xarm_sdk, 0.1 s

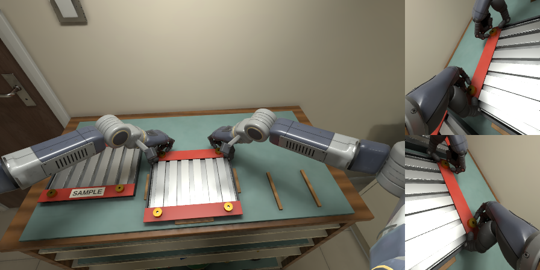R 555 -107 895, 0 0 -100, 79 61 0, 21, tips 17 22 106, 17 72 108, 6 43 75, -10 40 66, -21 39 59. L 555 103 895, 0 0 -100, -73 68 0, 21, tips 17 -22 107, 17 -72 108, 6 -44 74, -10 -41 65, -22 -40 58. Base. Camera 115 -7 1457, 69 -5 -72, -8 -100 0
right.set_servo_cartesian([555.1, -107.2, 895.5, -179.9, 0.1, 127.6])
right.set_gripper_position(184)
right.move_thumb(17.1, 22.0, 106.3)
right.move_index(16.6, 72.2, 107.8)
right.move_middle(6.3, 43.4, 74.5)
right.move_ring(-9.9, 40.4, 66.2)
right.move_little(-21.5, 39.1, 59.5)
left.set_servo_cartesian([555.0, 103.0, 894.9, 179.9, -0.2, -133.2])
left.set_gripper_position(190)
left.move_thumb(16.9, -21.7, 106.8)
left.move_index(16.6, -72.5, 107.7)
left.move_middle(6.4, -43.8, 74.0)
left.move_ring(-9.9, -40.9, 65.5)
left.move_little(-22.0, -39.6, 57.8)
base.move(0.0, 0.0, 0.0)

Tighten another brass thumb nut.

right.set_servo_cartesian([553.4, -102.8, 895.9, -179.8, 0.1, 141.6])
right.set_gripper_position(181)
right.move_thumb(17.1, 21.8, 106.3)
right.move_index(16.5, 72.3, 107.5)
right.move_middle(6.3, 43.2, 74.1)
right.move_ring(-9.9, 40.2, 65.7)
right.move_little(-21.3, 39.1, 59.5)
left.set_servo_cartesian([554.0, 103.5, 895.2, 179.6, 0.2, -124.7])
left.set_gripper_position(191)
left.move_thumb(16.5, -20.9, 106.9)
left.move_index(16.2, -73.2, 107.7)
left.move_middle(6.4, -44.0, 73.7)
left.move_ring(-9.9, -39.9, 65.9)
left.move_little(-21.8, -39.7, 58.7)
base.move(-0.2, 0.1, 0.0)
